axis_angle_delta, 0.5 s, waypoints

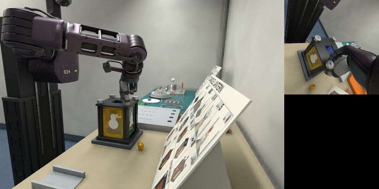R 462 -151 136, 2 5 -100, -53 85 4, 27, tips 13 19 104, 19 59 105, 5 59 105, -8 34 55, -18 32 50. Base. Camera 691 -719 287, -28 94 -20, 96 29 2

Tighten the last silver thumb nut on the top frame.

position: 0.0 0.0 0.0; rotation: 0.54 0.62 -0.57 0.1; gripper: 1.8; thumb: 0.0 0.7 0.0; index: 0.0 -0.3 0.0; middle: 0.0 -0.3 0.0; little: 0.0 0.0 0.0
base: 0.0 0.0 0.0
